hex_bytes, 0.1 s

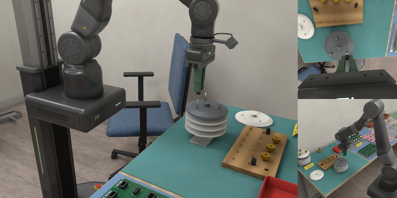R 151 295 792, 0 100 0, -53 0 -85, 12. Base. Camera 480, 0 39 92, 100 0 0

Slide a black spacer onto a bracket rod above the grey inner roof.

8027FF841800800800EC5800800800
